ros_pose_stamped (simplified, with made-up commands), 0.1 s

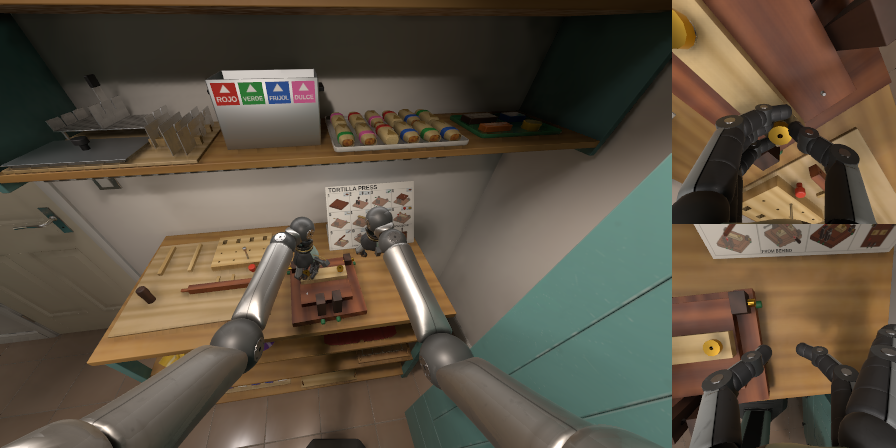R 700 -133 173, 30 -4 -95, 14 -99 8, 27, tips 0 -23 145, 23 101 130, 0 22 147, -23 101 131. L 653 108 107, 0 2 -100, -83 56 1, 15, tips 0 13 143, 23 -1 140, 0 -20 146, -23 -15 146. Base. Head 0 41. Camera 141 0 810, 75 0 -66, 0 -100 0
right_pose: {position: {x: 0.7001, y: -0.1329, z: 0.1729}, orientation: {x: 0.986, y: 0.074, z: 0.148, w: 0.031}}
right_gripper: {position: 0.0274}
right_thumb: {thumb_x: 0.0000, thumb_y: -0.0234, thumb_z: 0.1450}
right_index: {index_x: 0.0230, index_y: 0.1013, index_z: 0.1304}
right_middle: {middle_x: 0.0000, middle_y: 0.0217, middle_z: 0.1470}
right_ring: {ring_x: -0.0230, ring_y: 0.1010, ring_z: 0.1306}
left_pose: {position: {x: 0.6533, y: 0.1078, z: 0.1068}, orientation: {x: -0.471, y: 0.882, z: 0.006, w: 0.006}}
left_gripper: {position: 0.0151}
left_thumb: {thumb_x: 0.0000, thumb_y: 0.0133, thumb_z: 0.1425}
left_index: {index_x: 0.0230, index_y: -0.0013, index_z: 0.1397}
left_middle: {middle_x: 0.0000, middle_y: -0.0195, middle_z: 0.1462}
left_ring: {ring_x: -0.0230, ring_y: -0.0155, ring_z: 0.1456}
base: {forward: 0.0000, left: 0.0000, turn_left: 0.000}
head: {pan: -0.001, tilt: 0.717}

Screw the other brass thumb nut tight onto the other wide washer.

right_pose: {position: {x: 0.7004, y: -0.1327, z: 0.1731}, orientation: {x: 0.986, y: 0.074, z: 0.149, w: 0.031}}
right_gripper: {position: 0.0272}
right_thumb: {thumb_x: 0.0000, thumb_y: -0.0236, thumb_z: 0.1449}
right_index: {index_x: 0.0230, index_y: 0.1031, index_z: 0.1286}
right_middle: {middle_x: 0.0000, middle_y: 0.0218, middle_z: 0.1469}
right_ring: {ring_x: -0.0230, ring_y: 0.1035, ring_z: 0.1282}
left_pose: {position: {x: 0.6528, y: 0.1098, z: 0.1085}, orientation: {x: -0.352, y: 0.936, z: 0.008, w: 0.002}}
left_gripper: {position: 0.0005}
left_thumb: {thumb_x: 0.0000, thumb_y: -0.0132, thumb_z: 0.1270}
left_index: {index_x: 0.0230, index_y: -0.0007, index_z: 0.1391}
left_middle: {middle_x: 0.0000, middle_y: 0.0034, middle_z: 0.1372}
left_ring: {ring_x: -0.0230, ring_y: 0.0026, ring_z: 0.1383}
base: {forward: 0.0001, left: -0.0001, turn_left: 0.000}
